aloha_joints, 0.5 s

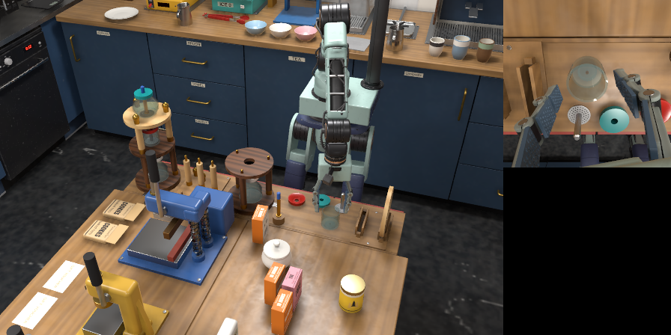R joints -11 42 6 92 -5 46 4, 550 146 86, 0 0 -100, 28 -96 0, 76. Torso joints 422. Base. Camera 1775 402 1172, -74 -31 -60, -37 93 -3
[-0.196, 0.728, 0.108, 1.610, -0.096, 0.808, 0.061, 0.55, 0.422, 0.000, 0.000, 0.000]

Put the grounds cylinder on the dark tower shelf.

[-0.199, 0.779, 0.102, 1.613, -0.101, 0.754, 0.064, 0.55, 0.422, 0.000, 0.000, 0.000]
